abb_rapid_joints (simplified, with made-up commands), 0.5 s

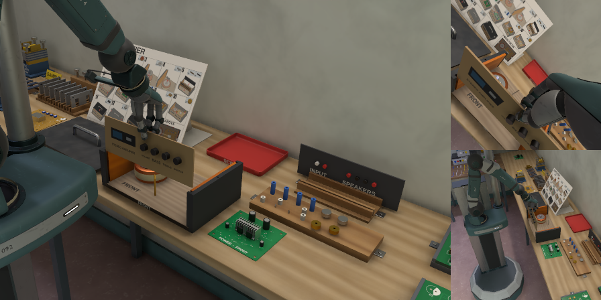R joints -87 6 135 8 -5, 69 416 213, 5 -11 -99, -2 99 -11, 0, tips 15 40 124, 21 54 125, 5 53 125. Torso joints 649. Base. Camera 740 -346 722, -44 76 -48, 85 53 5
MoveAbsJ [-87.1,6.4,134.6,8.3,-5.3], v10, fine, tool0;
g_MoveTo 0.0;
Set_thumb [15.5,40.1,124.5];
Set_index [20.6,54.4,125.1];
Set_middle [4.5,52.7,124.7];
Set_torso [649.1];
Set_base [0.0,0.0,0.0];

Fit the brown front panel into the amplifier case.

MoveAbsJ [-87.5,7.3,134.6,7.3,-4.9], v20, fine, tool0;
Set_thumb [15.4,57.1,117.6];
Set_index [20.2,43.9,120.7];
Set_middle [5.1,44.7,120.0];
Set_base [0.1,0.0,0.0];
